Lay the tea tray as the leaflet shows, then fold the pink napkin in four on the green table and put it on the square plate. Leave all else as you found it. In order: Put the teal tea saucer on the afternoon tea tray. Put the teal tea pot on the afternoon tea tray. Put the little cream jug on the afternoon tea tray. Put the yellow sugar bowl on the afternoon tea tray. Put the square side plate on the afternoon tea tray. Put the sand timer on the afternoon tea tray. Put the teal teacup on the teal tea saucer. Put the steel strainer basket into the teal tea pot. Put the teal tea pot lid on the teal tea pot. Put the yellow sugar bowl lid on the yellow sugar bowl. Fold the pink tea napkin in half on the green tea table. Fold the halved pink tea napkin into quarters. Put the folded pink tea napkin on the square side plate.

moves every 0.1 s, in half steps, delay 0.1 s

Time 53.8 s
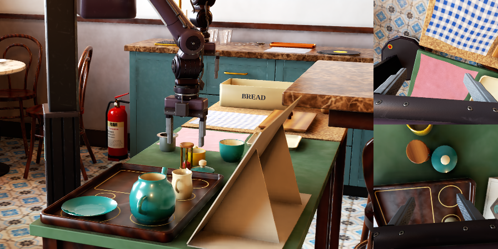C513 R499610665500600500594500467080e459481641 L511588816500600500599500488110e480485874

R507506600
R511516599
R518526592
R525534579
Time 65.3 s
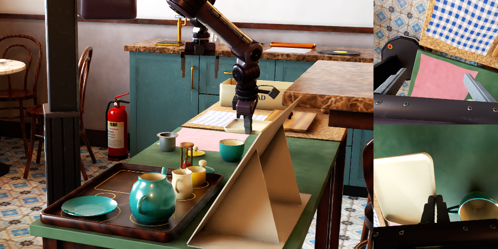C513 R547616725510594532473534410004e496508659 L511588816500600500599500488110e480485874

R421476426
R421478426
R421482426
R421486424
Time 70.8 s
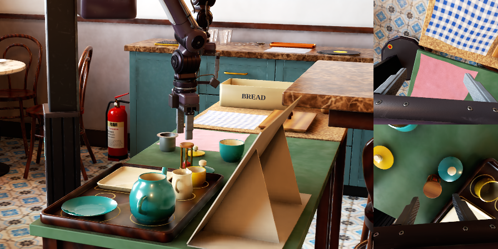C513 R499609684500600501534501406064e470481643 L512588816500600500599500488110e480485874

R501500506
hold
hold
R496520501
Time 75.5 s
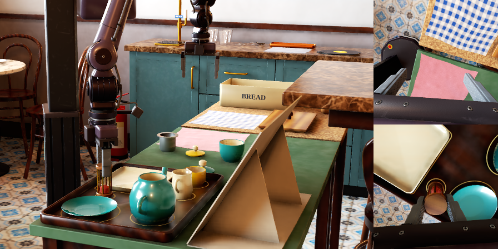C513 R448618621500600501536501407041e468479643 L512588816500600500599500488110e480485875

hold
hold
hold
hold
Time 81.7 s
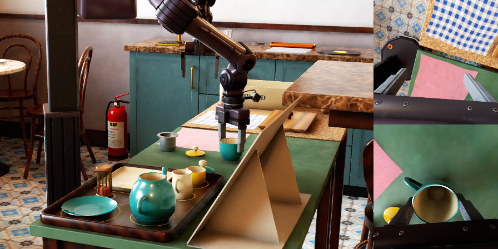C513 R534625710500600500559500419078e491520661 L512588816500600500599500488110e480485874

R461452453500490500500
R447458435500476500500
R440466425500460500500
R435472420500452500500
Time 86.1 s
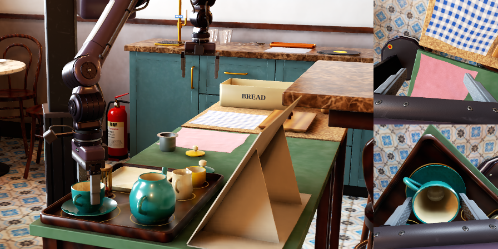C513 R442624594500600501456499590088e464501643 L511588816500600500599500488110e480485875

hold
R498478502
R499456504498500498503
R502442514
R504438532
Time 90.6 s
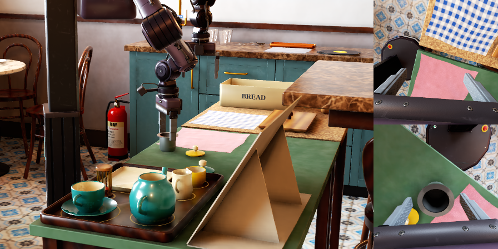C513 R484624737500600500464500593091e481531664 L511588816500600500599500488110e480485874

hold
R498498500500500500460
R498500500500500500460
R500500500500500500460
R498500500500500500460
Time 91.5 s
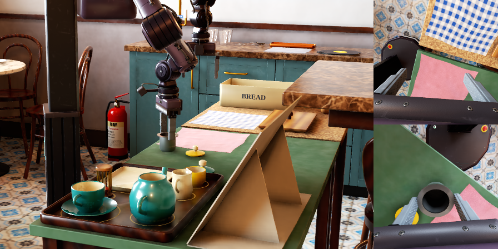C513 R484624737500600500464500593069e481531664 L511588816500600500599500488110e480485874

hold
hold
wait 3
R498482498
R499466490
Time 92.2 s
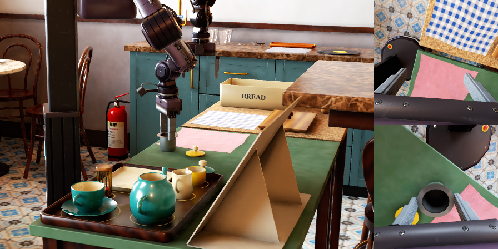C513 R484624737500600500464500593069e481531663 L511588816500600500599500488110e480485874

R498458468500502500500
R496456444500504500500
R495458420500512500500
R495464406500520500500
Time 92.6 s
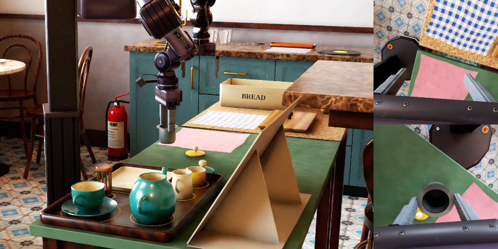C513 R484614728500600500467500594069e480523657 L511588817500600500599500488110e480485874

R495470400500524500500
R495472400500528500500
R497474400500530500500
R497476400500532500500
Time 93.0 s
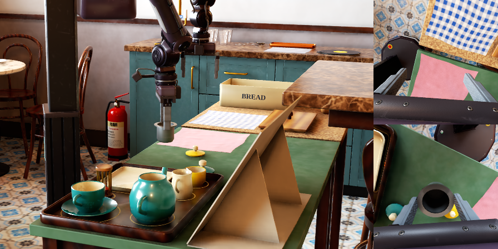C513 R483608705500600500487500599069e474496645 L511588816500600500599500488110e480485874

R495476400500534500500
R494476398500536500500
R494476398500536500500
R494478398500538500500
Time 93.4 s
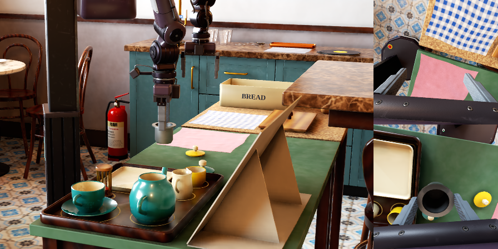C513 R483603682500600500514500599069e470470644 L511588816500600500599500488110e480485874

R494480398500538500500e478446513
R494482396500538500500
R494482398498538500500
R494482398498540500500
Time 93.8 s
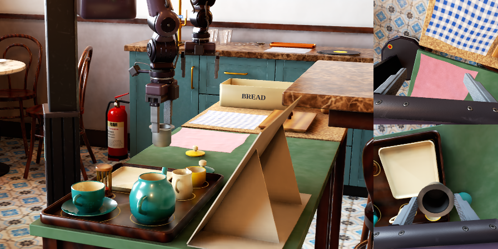C513 R482598659500600501542499591069e465457648 L511588816500600500599500488110e480485874

R496484398500538500500
R496486398500538500500
R494486396498538500500
R494486396498536500500
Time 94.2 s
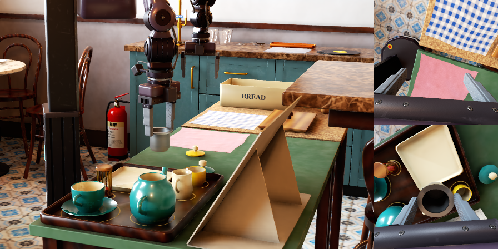C513 R482595636500600501567500574069e463453649 L511588816500600500599500488110e480485874

R494486398500534500500
R494486398500532500500
R496488398498530500500
R496488398498528500500
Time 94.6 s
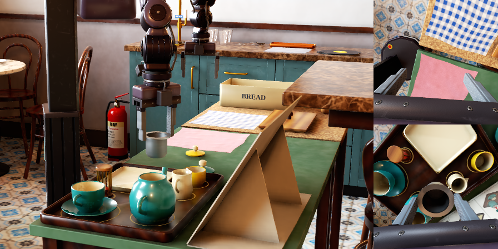C513 R481592612500600501584500554069e462456648 L511588816500600500599500488110e480485874

R494492398498526498500
R495498404498522498500
R496516426500514500500
R496534452500506500500
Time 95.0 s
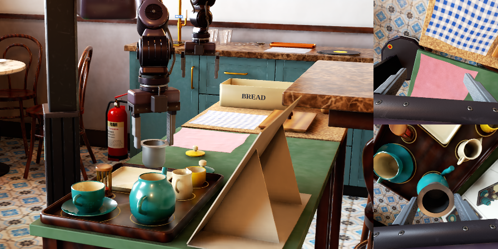C513 R480592590500600500593500538069e463465644 L511588816500600500599500488110e480485875

R497548480
R497552496
R498546502
R498536502
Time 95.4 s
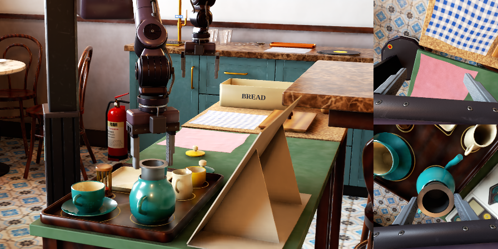C513 R480603585500600501593500536069e466478642 L512588816500600500599500488110e480485875

R496526503
R496518501
R498514500
R498510502500502500513
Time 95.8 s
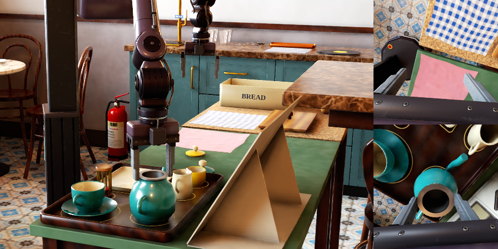C513 R480609585500600500593500536069e468484642 L511588816500600500599500488110e480485875

R496504501
hold
hold
hold
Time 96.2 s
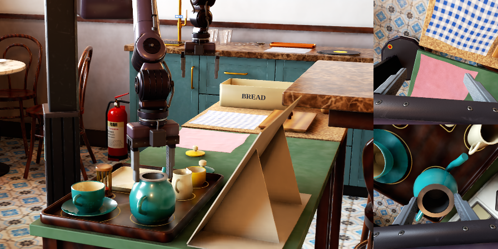C513 R480609585500600500593500536071e469486643 L511588817500600500599500488110e480485875

R498502502
hold
hold
hold
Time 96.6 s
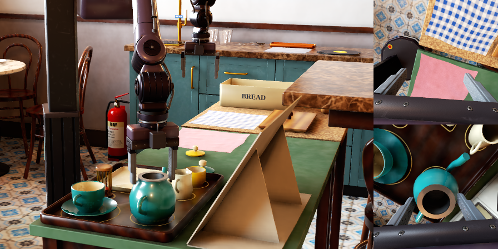C513 R480610585500600501593500536082e469486643 L511588816500600500599500488110e480485875

hold
R498498500
R498496500
R496478503
R499460510500500500462
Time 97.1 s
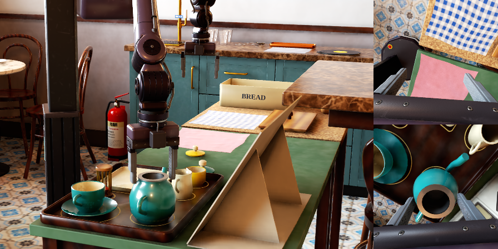C513 R480610585500600500593500536082e469486643 L511588816500600500599500488110e480485875

R505458536
R513466565
R520482586
R526500599e486468504
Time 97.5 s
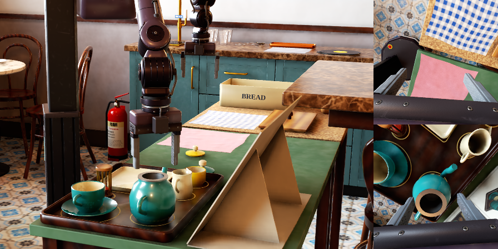C513 R482602593500600500593500535082e465473643 L511588816500600500599500488110e480485875

R532512601e490486501
R533518598
R531522599
R531524599
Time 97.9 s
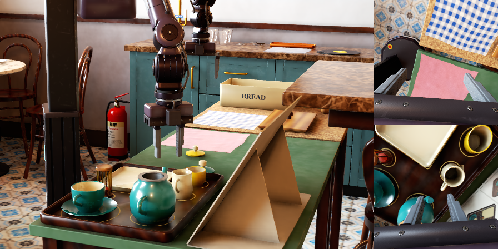C513 R489604615500600500593500536044e463468644 L511588816500600500599500488110e480485875

R533524598
R533524598
R533524598
R533522598
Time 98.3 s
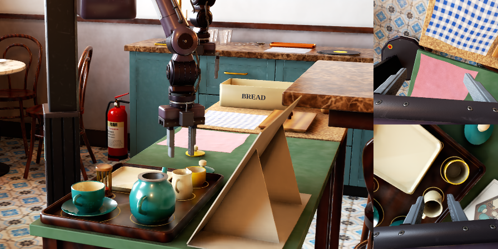C513 R497610637500600500594500535044e465472643 L511588816500600500599500488110e480485875

R533522598
R533522596
R533520596
R531518593
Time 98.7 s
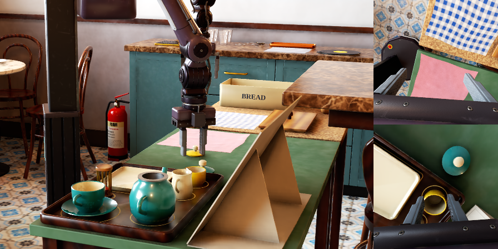C513 R505616658500600501594500535044e469481643 L511588816500600500599500488110e480485874

R524514573
R517508550
R505504526
R499500508
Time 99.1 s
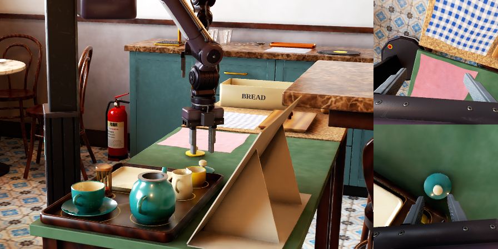C513 R511619675500600500594500535044e474491644 L512588816500600500599500488110e480485874

hold
hold
R498516502
R500532502
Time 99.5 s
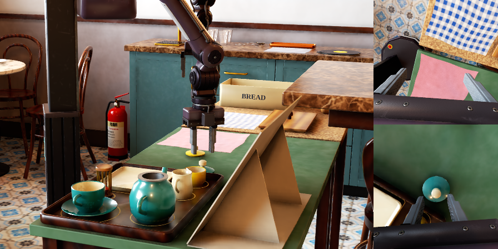C513 R511619675500600501594500535044e474492644 L511588816500600500599500488110e480485874

R498534502498498500500
R496530501
R496524501500500498500
R498518502
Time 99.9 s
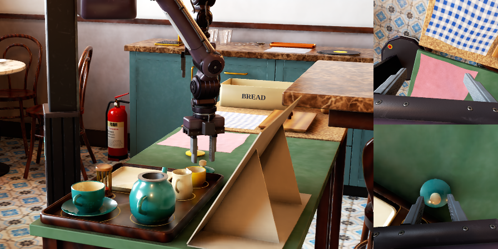C513 R512627676499600500593501536044e477498646 L512588816500600500599500488110e480485874

hold
hold
R498498500500500500460
R498498500500500500460
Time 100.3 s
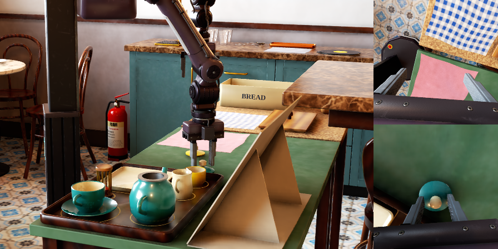C513 R512629676500600500593500536044e477499646 L511588816500600500599500488110e480485874

R498498500500500500460
hold
R498498500500500500470
hold
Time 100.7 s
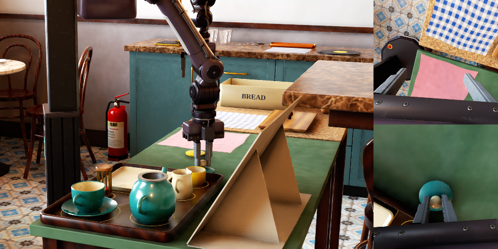C513 R512629676500600500593500536021e477499646 L511588816500600500599500488110e480485874

hold
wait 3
R496480501
R496460499
R492440487
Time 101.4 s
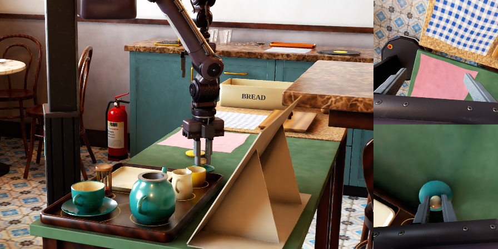C513 R511627675500600500593500536021e477498646 L512588816500600500599500488110e480485874

R488426471
R481422450
R473426433
R469434419e453424496
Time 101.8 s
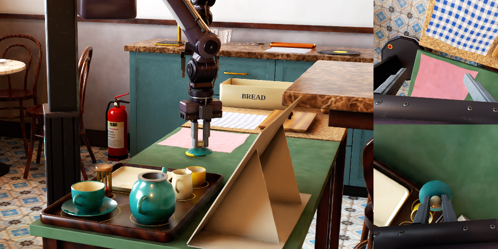C513 R508611667500600500593500536021e471484643 L511588816500600500599500488110e480485874

R468444411e458434502
R465454408e469446506
R463462404
R465468404
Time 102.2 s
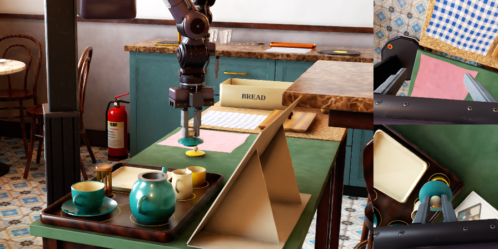C513 R501599647500600500593500536021e462467643 L511588816500600500599500488110e480485874

R462474400
R462480398
R462482398
R462488398
